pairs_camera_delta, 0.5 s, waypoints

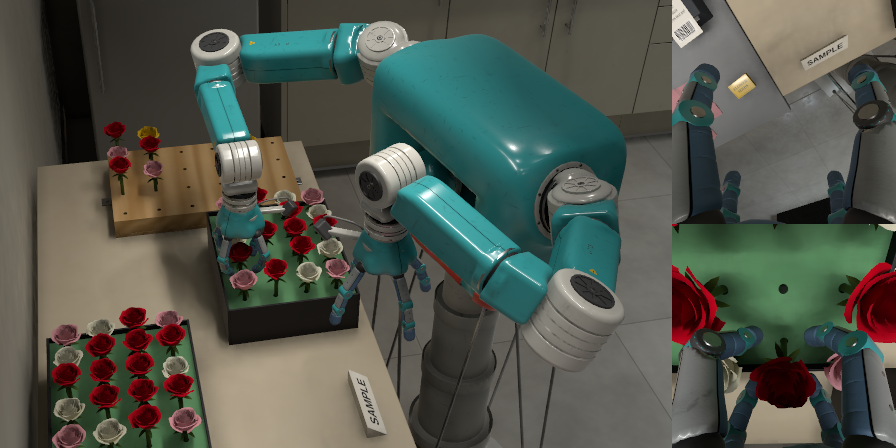R -171 65 1850, -3 80 60, -54 49 -68, 51, tips 0 -33 123, 32 0 123, 0 32 123, -33 0 123. L 63 107 1431, -3 79 61, -49 -54 68, 126, tips 0 73 123, 73 0 123, 0 -73 123, -73 0 123. Base. Camera 1259, 3 -79 -61

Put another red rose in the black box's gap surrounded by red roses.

R: position x=-2 y=-45 z=-29 grip=+3 thumb thumb_x=+0 thumb_y=-1 thumb_z=+0 index index_x=+3 index_y=+0 index_z=+0 middle middle_x=+0 middle_y=+1 middle_z=+0 ring ring_x=-1 ring_y=+0 ring_z=+0 | L: position x=+0 y=+0 z=+0 | base forward=+0 left=+0 turn_left=+0.0
